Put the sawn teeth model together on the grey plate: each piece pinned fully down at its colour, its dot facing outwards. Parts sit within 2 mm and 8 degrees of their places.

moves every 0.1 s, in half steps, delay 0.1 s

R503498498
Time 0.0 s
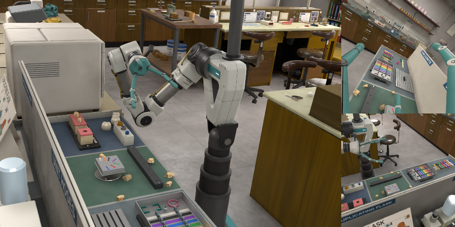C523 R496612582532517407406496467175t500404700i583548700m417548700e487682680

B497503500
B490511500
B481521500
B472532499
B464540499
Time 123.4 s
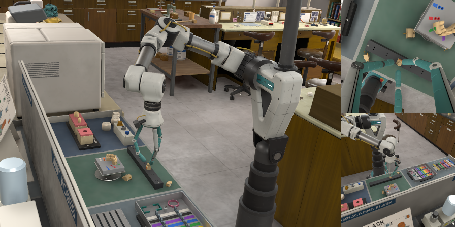C523 R499678567500600500459500591024t500482699i515509700m484510700e507576651

hold
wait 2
R503500498
R503506498
R503514498498498501500
R504520500
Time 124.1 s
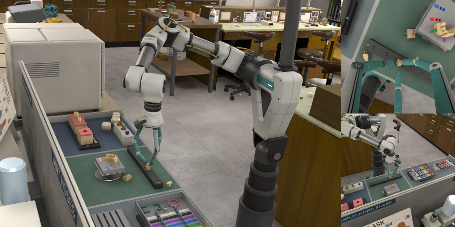C523 R499679567500600500457500590024t500482699i515509700m484510700e507576650

R504524500
R504526500
R502522499500498500500
R502516499
hold
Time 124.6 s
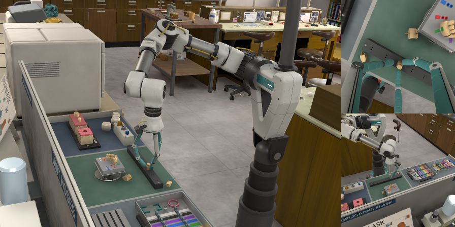C523 R500684567500600500456500590024t500482699i515509700m484510700e506579650

hold
hold
Rt500504500i496497500m505497500
R503500498
Rt500504500i495497500m505497500
Rt500504500i495498500m505497500
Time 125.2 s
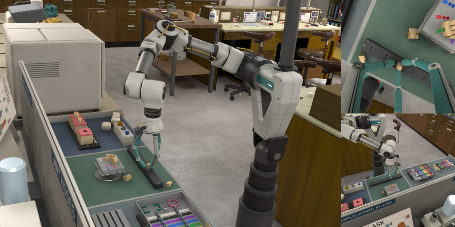C523 R499684567500600500456500590017t500485699i512507700m487508700e506580650

Rt500504500i499500499m501500499
Rt500504500i500500499m500500499
Rt500504500
Rt500504500
Rt500504500i500501500
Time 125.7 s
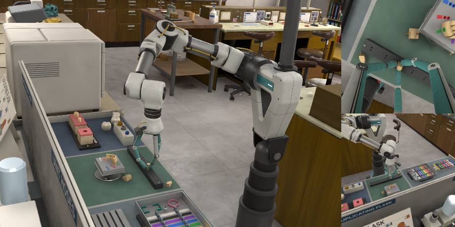C523 R500685566500600500456500590012t500491699i512506699m487507700e506580650

Rt500505500
Rt500501499i498499499m502499499
Rt500504498i492496497m508496497
Rt500507496i487493495m513493495
Rt500509497i486493495m514492495
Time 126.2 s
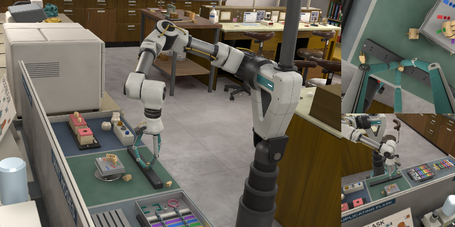C523 R500685566500600500456500590009t500495699i512507699m488507699e506580650

Rt500508497
Rm513494495
hold
hold
R502490499
R502476499
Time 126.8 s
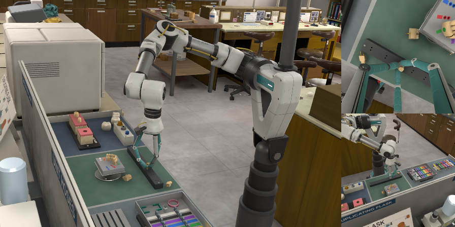C523 R500685566500600500456500590006t500496698i511506699m489505698e506580650

R502450499
R502426499
R497410499500508500500
R490406499500516500500e515458514
R474420499500534500500m514496495e513466506
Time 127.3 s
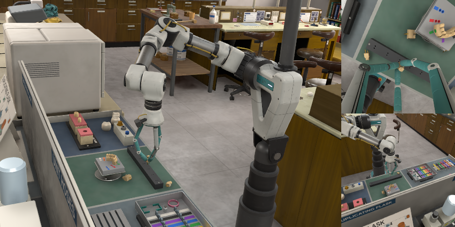C523 R499675566500600499456500590006t500497698i511506699m489505698e507575652

R458442499501552497500e510476501
R439466499501576497500
R422484497502594496500
R412492496502606496500
R406498498503612498500
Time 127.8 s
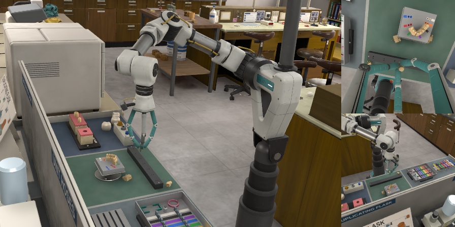C523 R490664566501600500493501600006t500497698i511506699m490506699e509570651

R403498497503616498500t500506498i486494495m513495495
R404498499503616498500e489538462
R406498498504616500500e491542461
R408500498506610499500e490552455
R419506497504600500500e490556455
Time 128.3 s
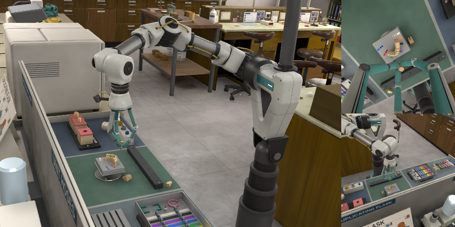C523 R471664566504600500566497575006t500497698i511506699m489506699e508576645

R433516498504584500500
R452534498504562500500i485495495
R468546500503542501500
R484546500501524502500
R495538499
